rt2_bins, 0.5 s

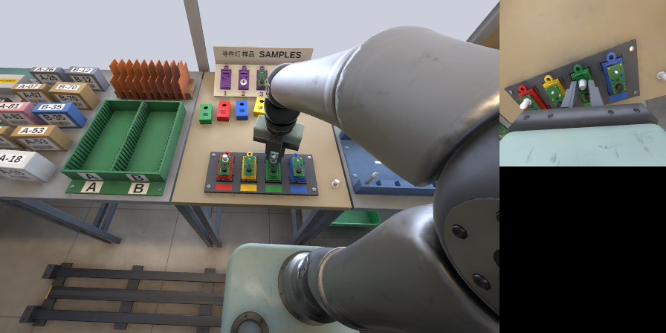R 337 101 49, 0 0 -100, -25 -97 0, 21. Camera 2 153 513, 54 3 -84, 5 -100 0

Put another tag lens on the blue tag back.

0 111 73 157 128 128 128 206
